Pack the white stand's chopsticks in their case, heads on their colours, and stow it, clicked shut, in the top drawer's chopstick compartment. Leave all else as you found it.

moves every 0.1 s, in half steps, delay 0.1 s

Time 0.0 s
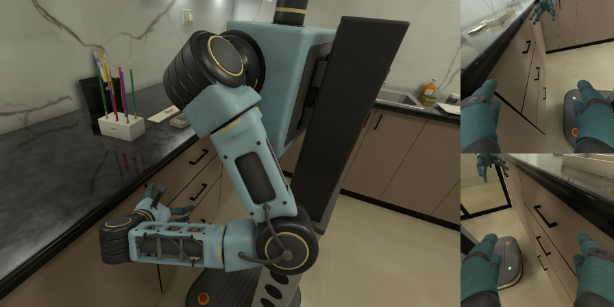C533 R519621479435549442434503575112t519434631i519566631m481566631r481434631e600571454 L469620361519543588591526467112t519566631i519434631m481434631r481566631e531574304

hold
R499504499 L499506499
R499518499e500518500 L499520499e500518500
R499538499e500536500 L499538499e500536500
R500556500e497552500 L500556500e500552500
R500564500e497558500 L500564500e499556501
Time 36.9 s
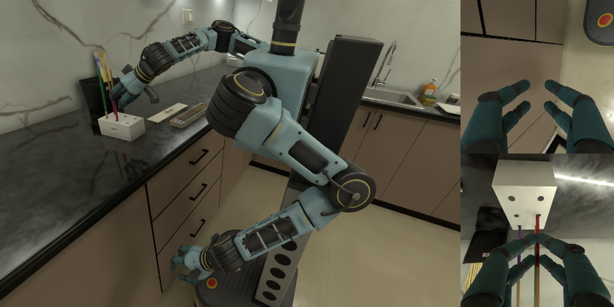C533 R414573431429570512477494403000t519493631i519506631m481510630r481490630e498520484 L481665340442577527571564469020t519518631i519482631m481482631r481518631e568571334

R503424505t500503499i500495498
R507408507499500498500
R518398517492506495500
R534404528485516491500
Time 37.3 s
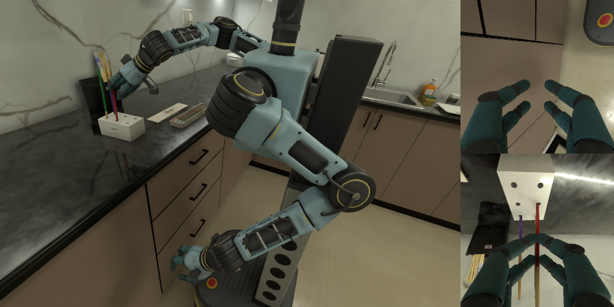C533 R414565431429570512477494403000t519493631i519506631m481510630r481490630e500517485 L481665340442577527571564469020t519518631i519482631m481482631r481518631e568571334

R561436554468534482500i500496498e542476545
R584476575453548473500e553494566
R596514591441560469500e562516584
R597540600436566465500t500502499e567532590
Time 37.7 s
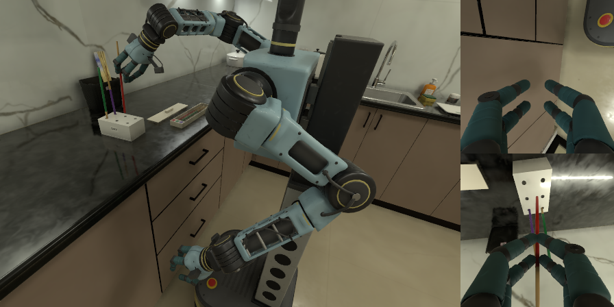C533 R420552437435575512467486407000t519494631i519506631m481510630r481490630e505513491 L481665340442577527571564469020t519518631i519482631m481482631r481518631e568571334

R594558602435568463500
R589568602434568461500
R588572603434568461500
R587576606433568459500
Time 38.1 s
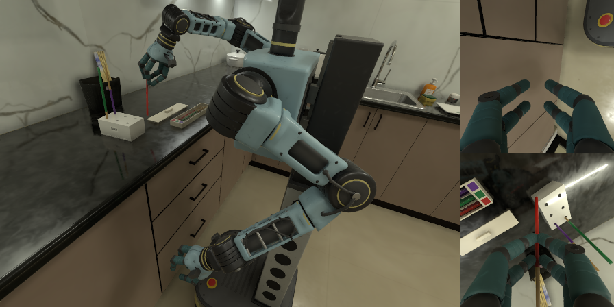C533 R437559454455589500430465438000t519493631i519506631m481510630r481490630e517519506 L481665340442577527571564469020t519518631i519482631m481482631r481518631e568571334

R585576610434568461500i500496498
R584578613434568461500e614558554
R584578613434566461500
R582578614435566463500
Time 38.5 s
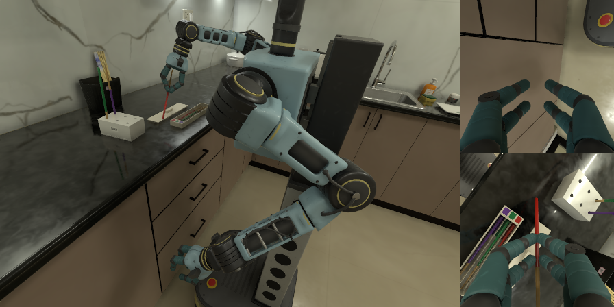C533 R450571471471593480407467482000t519493631i519506631m481510630r481490630e534530517 L481665340442577527571564469020t519518631i519482631m481482631r481518631e568571334

R578572607438562465500i500496498
R570566598445556468500
R556554578456544475500
R543540558468532480500
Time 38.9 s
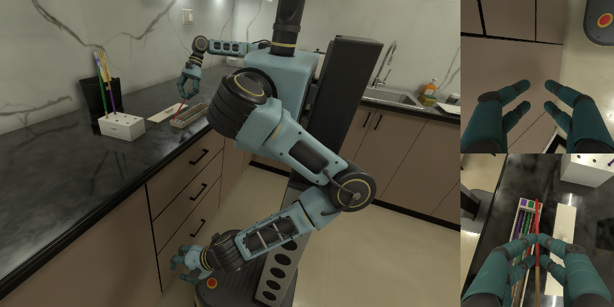C533 R463583488477587456404487524000t519493631i519506631m481510630r481490630e551537521 L481665340442577527571564469020t519518631i519482631m481482631r481518631e569571334

R526524534481520488500
Rt500502499
hold
hold
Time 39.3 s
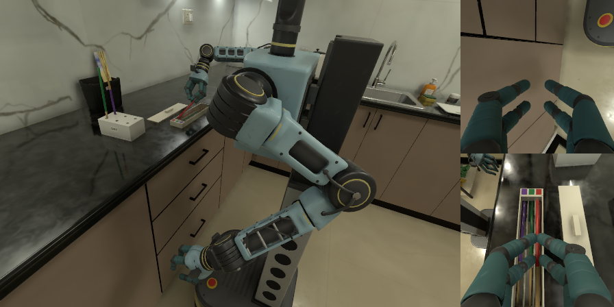C533 R468588495477582447408499539000t519493631i519506631m481510630r481490630e557540522 L481665340442577527571564469020t519518631i519482631m481482631r481518631e569571334

Rt500501499
Ri500497498
hold
Rt500502499i500497498
R498498497
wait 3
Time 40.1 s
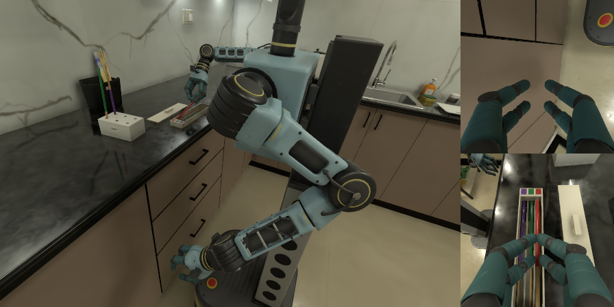C533 R468588495477582447408500539000t519493630i519506630m481510630r481490630e557540522 L481665340442577527571564469020t519518631i519482631m481482631r481518631e569571334

R501500497
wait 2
R500508493494502501500
R499518491490502504500
R498530489490502504500
R498534489
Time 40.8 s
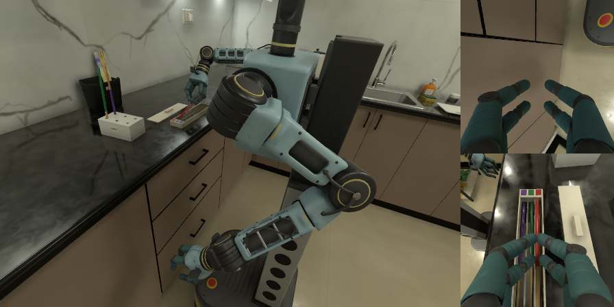C533 R468590495476580445408500540000t519493630i519506630m481510630r481490630e557540522 L481665340442577527571564469020t519518631i519482631m481482631r481518631e569571334

R499526491
R499514494
hold
hold
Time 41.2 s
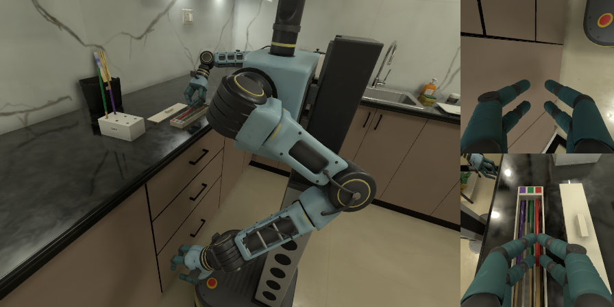C533 R468594494475579443408500540000t519493630i519506630m481510630r481490630e557542521 L481665340442577527571564469020t519518631i519482631m481482631r481518631e569571334

Ri500496499
hold
Rt500500499i500498499m500498499r500501499
R500498496t500492500i500507500m500505500r500495500
Rt500483501i500517501m500513501r500488501
R500496496t500482501i500520501m500515501r500486501
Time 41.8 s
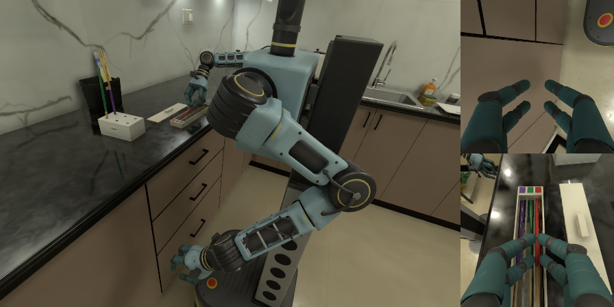C533 R468594493475579443408500540000t519491630i519507630m481510630r481489630e557542521 L481665340442577527571564469020t519518631i519482631m481482631r481518631e569571334

R500484496
R500464496t500495500i500508500m500506500
R489442486509490506500e494480501
R472426466525476513500e469472500
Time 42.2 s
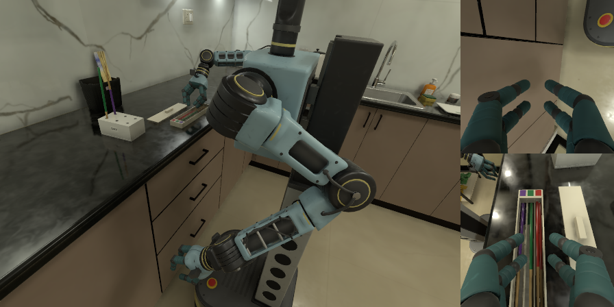C533 R467591493475579443408500540036t519474631i519526631m481525631r481476631e557541521 L481665340442577527571564469020t519518631i519482631m481482631r481518631e569571334

R451424441541460521500e440470497
R434436421555448527500t500501500i500499500e415468492
R424450408562440532500e401464484
R420460406566436534500
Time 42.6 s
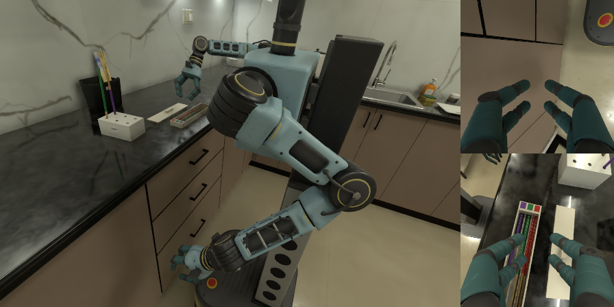C533 R460580485477587457403483517035t519474631i519526631m481525631r481475631e550537521 L481665340442577527571564469020t519518631i519482631m481482631r481518631e568571334

R420464406568434533500
R422466407569434535500
R423468409567434536500
R421470410567434536500
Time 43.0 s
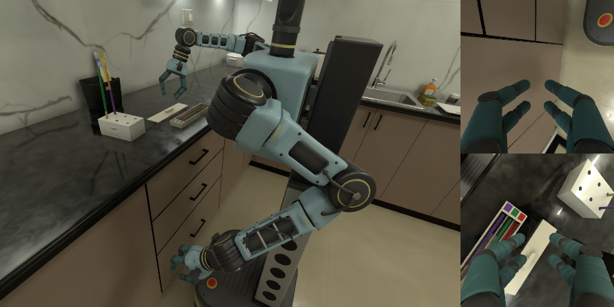C533 R447575471472594482410467472034t519475631i519525631m481525631r481475631e532531516 L481665340442577527571564469020t519518631i519482631m481482631r481518631e569571335

R423472414567434536500
R424472415567436536500e417456434
R430474414567436536500
R436472412567434536500
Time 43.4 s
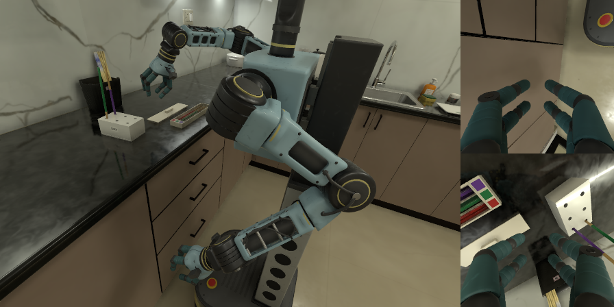C533 R434571457456590503434470431034t519475631i519525631m481525631r481475631e517525507 L481665340442577527571564469020t519518631i519482631m481482631r481518631e569571335

R445476412566436534500
R453476416559440531500
R455480431549452526500
R453486458532468518500
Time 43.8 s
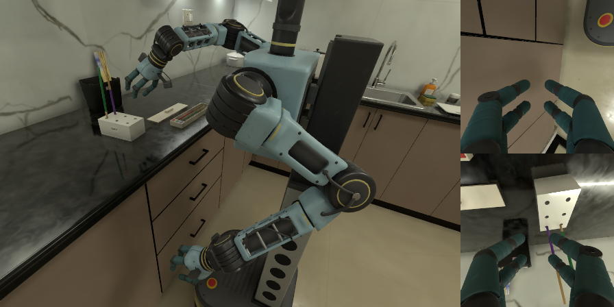C533 R424566444438577515467491406034t519475631i519525631m481525631r481475631e507519496 L481665340442577527571564469020t519518631i519482631m481482631r481518631e568571334

R458492481519482512500
R472498494
hold
hold
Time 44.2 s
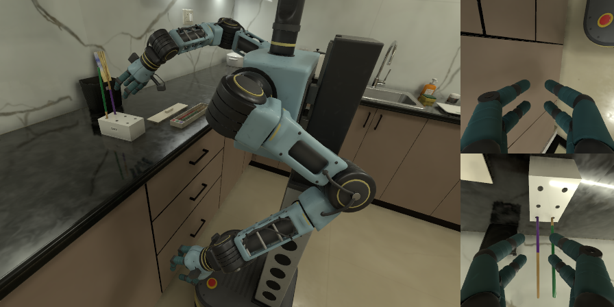C533 R418565440432571516477500403034t519475631i519525631m481525631r481475631e503518491 L481665340442577527571564469020t519518631i519482631m481482631r481518631e568571334

hold
R503498501
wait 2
R504498502
hold
R504498502
hold
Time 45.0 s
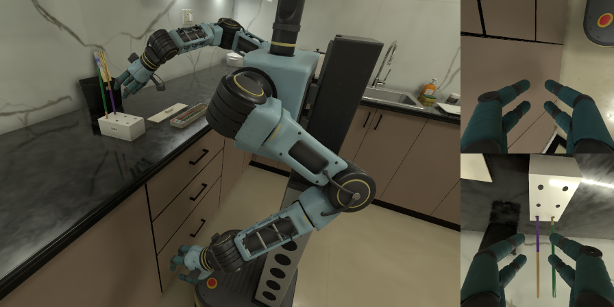C533 R417565440431571516477500403034t519475631i519525631m481525631r481475631e503518491 L481665340442577527571564469020t519518631i519482631m481482631r481518631e568571334

hold
hold
R489508502t500505500i500494500m500495500r500505500
R475516506
R459528509t500505500i500494500m500495500r500505500
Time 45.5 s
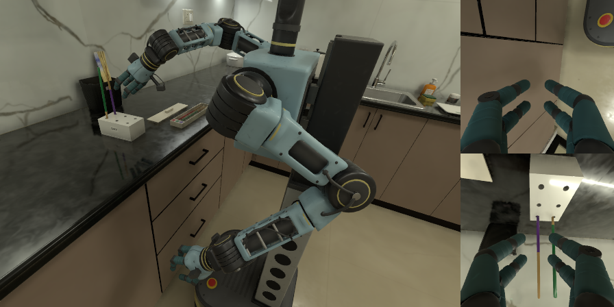C533 R417566441431571516477500403030t519477631i519523631m481523631r481477631e503518491 L481665340442577527571564469020t519518631i519482631m481482631r481518631e568571334

R448534511t500505500i500494500m500495500r500505500e480520479
R450534510t500505500i500494500m500495500r500505500e483516480
R459528509t500505500i500494500m500495500r500505500e485518483
R474516504t500505500i500494500m500495500r500505500e491512489
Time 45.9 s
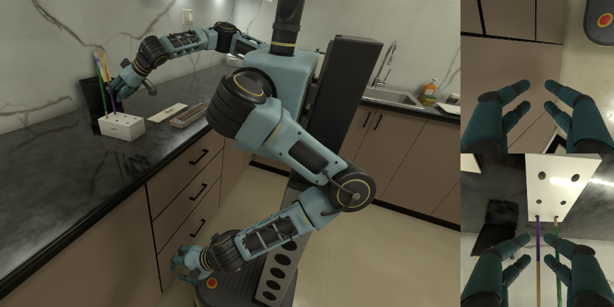C533 R410570442431571516477500403018t519482631i519517631m481518631r481482631e500521488 L481665340442577527571564469020t519518631i519482631m481482631r481518631e568571334

R489508502t500505500i500494500m500495500r500505500
Rt500505500i500494500m500495500r500505500
Rt500505500i500494500m500495500r500505500
Rt500505500i500494500m500495500r500505500
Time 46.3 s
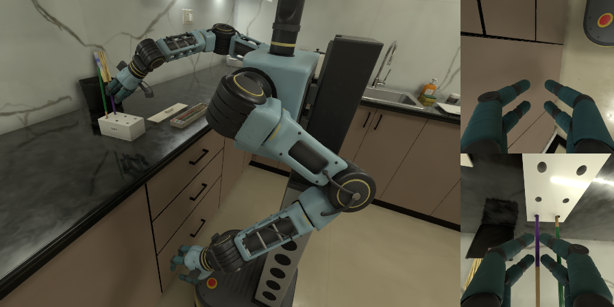C533 R406572443431571516477500403004t519489631i519510631m481512631r481488631e499523486 L481665340442577527571564469020t519518631i519482631m481482631r481518631e568571334

Rt500505500m500495500r500505500
Rt500502499i500497499m500497499r500503499
Rt500503498i500494497m500493497r500507497
Rt500502498i500495497m500495497r500505497
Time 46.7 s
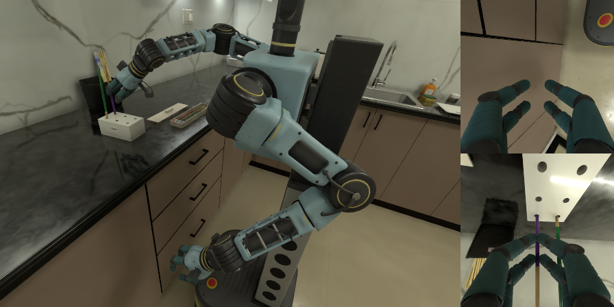C533 R406572443431571516477500403000t519493631i519506632m481510632r481490632e499523487 L481665340442577527571564469020t519518631i519482631m481482631r481518631e568571334

hold
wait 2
R502476499
R503452501
R503422501
